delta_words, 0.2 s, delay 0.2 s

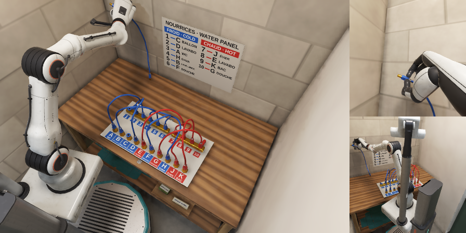R -316 636 1210, -32 46 83, 42 -72 56, 0, tips 25 51 155, 26 80 158, 9 63 90, -15 60 80, -31 60 72. Base. Camera 1124, 0 80 59, 100 0 0

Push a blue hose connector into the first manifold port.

R right 3 open 1t503522487i505477485m500500500r500500500l501500500 B491519500
